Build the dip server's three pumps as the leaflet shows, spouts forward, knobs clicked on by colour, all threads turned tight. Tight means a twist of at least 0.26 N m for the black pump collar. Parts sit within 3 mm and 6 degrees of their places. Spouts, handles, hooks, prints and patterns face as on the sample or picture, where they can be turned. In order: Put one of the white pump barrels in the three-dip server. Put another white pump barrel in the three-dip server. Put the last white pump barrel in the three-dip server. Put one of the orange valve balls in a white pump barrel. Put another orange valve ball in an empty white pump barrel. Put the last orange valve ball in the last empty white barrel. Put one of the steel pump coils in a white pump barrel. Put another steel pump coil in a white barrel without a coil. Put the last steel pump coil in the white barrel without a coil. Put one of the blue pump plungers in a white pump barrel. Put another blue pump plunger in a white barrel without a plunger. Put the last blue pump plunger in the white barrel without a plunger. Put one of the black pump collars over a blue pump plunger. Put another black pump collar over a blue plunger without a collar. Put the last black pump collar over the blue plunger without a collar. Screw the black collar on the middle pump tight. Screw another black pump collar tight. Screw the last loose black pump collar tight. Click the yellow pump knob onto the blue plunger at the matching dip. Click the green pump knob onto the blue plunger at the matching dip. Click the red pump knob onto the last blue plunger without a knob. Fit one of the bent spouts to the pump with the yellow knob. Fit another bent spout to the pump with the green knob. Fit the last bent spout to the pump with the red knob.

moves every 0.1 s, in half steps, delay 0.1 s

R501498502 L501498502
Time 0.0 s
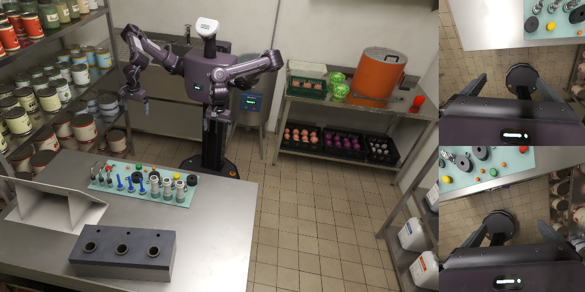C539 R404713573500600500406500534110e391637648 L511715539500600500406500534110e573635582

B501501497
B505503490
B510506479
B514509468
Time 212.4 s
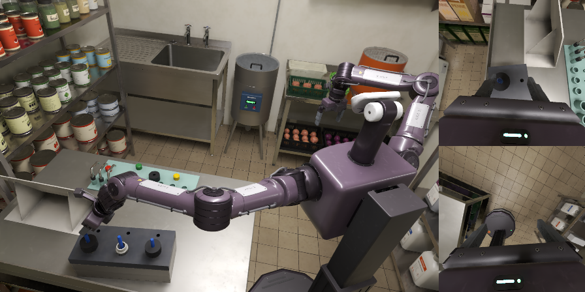C539 R644693540500600500595500531110e700617490 L400718404445582513523500597069e506646365

L531506599
L532518597500502500500
L533526594500504500500
L532532592
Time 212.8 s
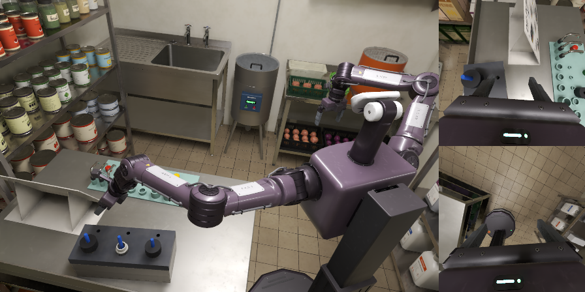C539 R644693540500600500595500531110e700617490 L406720426445582514525500597075e502649369

L532536592501502502500
L530538591501502502500
L530540591500504500500
L531542589500504500500
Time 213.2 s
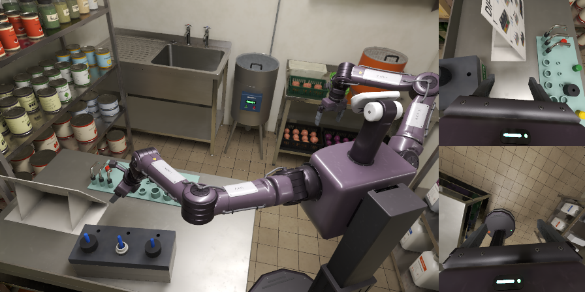C539 R644693540500600500595500531110e700617489 L412729447445582515527500596075e497657377

L531542589
L531542589502502499500
L530540591502504499500
L532540591
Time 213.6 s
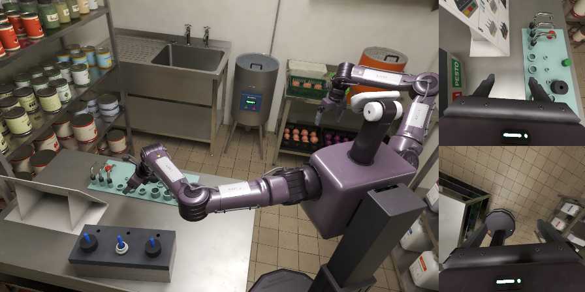C539 R644693540500600500595500531110e700617489 L418739467446582517529500596075e493670389

L532540591501502502500
L531542589501504502500
L531542589
L529540589e515534585
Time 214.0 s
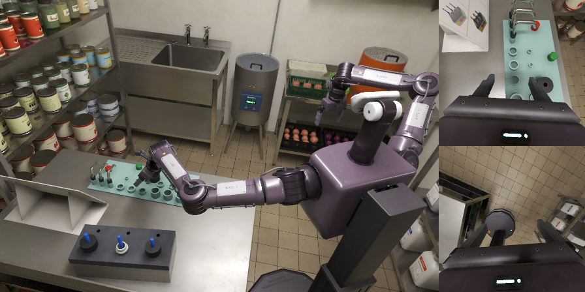C539 R644693540500600500595500531110e700617489 L424749488446582518532500595075e492682404

L529540589500502500500
L530538585501504502500
L528538571
L520534554501502502500
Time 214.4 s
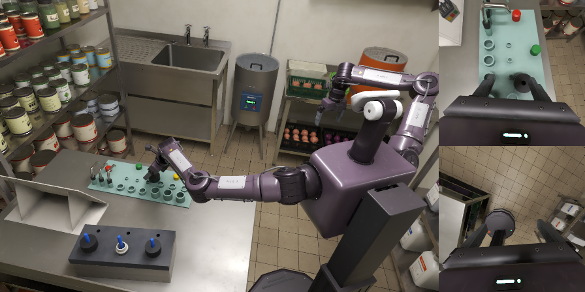C539 R644693540500600500595500531110e701617490 L430758508446582519533500594075e496689422

L513524532
L509516514
L505508503
L504502499
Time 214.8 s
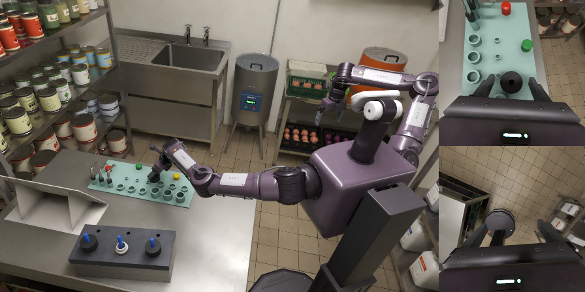C539 R644693540500600500595500531110e701617489 L432764514446582519534500594075e500692431

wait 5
L503496497
hold
L503496497
hold
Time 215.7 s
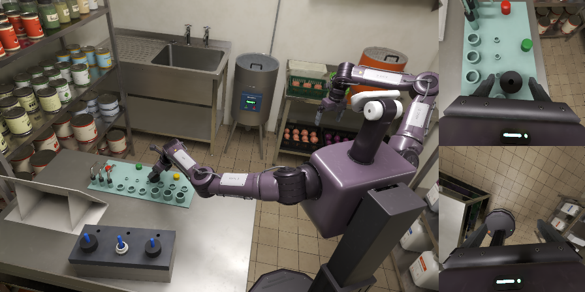C539 R644693540500600500595500531110e701617489 L432764514446582520534500594075e500692431

hold
L503506497
L503516497
L503526497
L504530499
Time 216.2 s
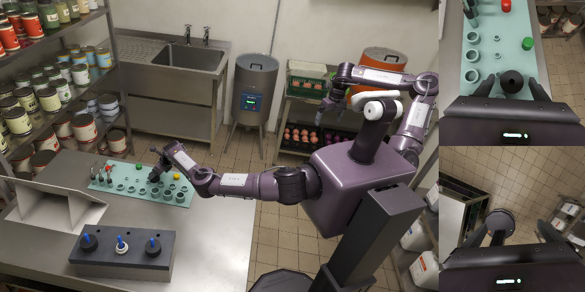C539 R644693540500600500595500531110e701617489 L432767514446582519534500594075e501693431

L504526499
L504516499
L504506499500500500500
L504500499
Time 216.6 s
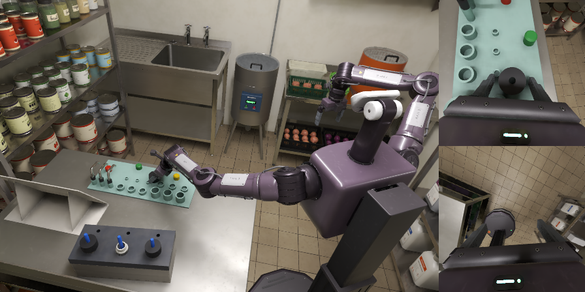C539 R644693540500600500595500531110e701617489 L432773514446582519534500594075e503695433

hold
L503496497500500500476
hold
hold
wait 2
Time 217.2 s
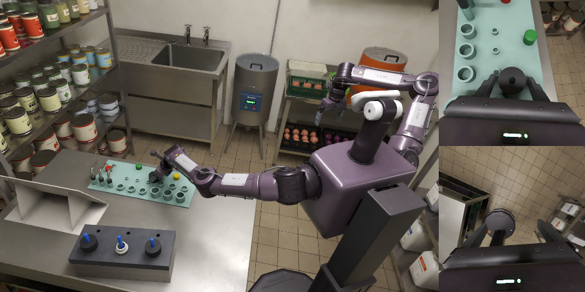C539 R644693540500600500595500531110e701617489 L432773514446582519534500594063e503695433

hold
hold
L501496497500500500494
hold
hold
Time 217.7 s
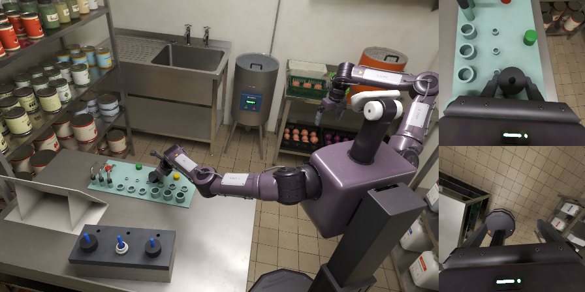C539 R644693540500600500595500531110e701617489 L431773514446582519534500594055e503695433

hold
L506484498
L504470492
L501456470500496500500
L500450448500494500500
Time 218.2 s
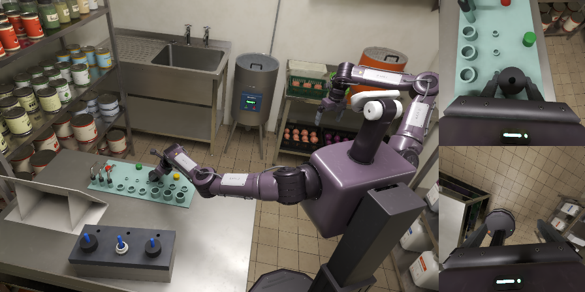C539 R644693540500600500595500531110e701617489 L432770514446582519534500594055e502694432

L498446425500492500500
L497446408500490500500e471470423
L495448401500488500500
L495452401500488500500
